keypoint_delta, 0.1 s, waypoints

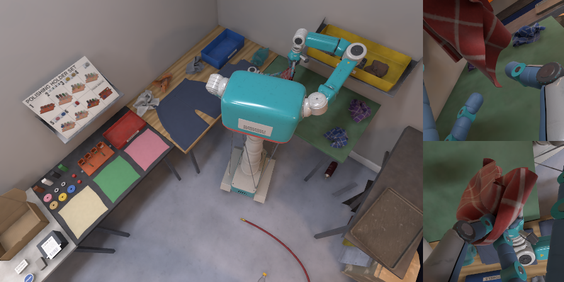R 422 1141 1092, 1 100 -1, -98 1 18, 0, tips 0 -6 125, 83 0 119, 0 7 128, -85 0 118. L 379 1357 1133, 85 3 -52, -50 -21 -84, 36, tips 0 24 123, 94 0 110, 0 -25 123, -93 0 111. Base. Camera 2350, -7 89 45, 100 8 0

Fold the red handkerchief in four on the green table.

R500500500t500519488i502500498m500470483r499500500 L519500490497497497502499505t500500500i503500497m500500500r497500497 B500500500
